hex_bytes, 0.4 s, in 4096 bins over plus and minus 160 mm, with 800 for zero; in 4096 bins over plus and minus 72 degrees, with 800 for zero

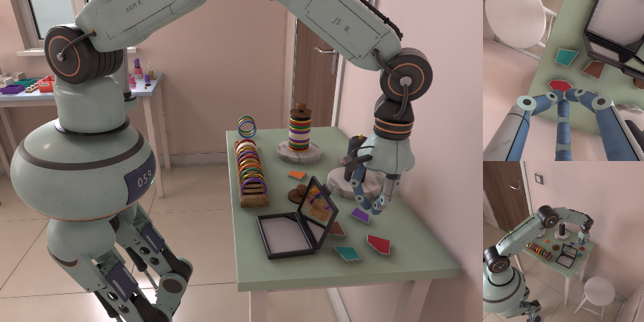R 251 378 537, -2 100 1, 1 -1 100, 5, tips 0 -9 147, 10 6 147, -9 5 147. Base. Camera 494, -1 46 89, 100 2 0

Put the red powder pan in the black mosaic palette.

7658388147FD7FE88FB878006E57F78F688E8026F58A67FA800800800
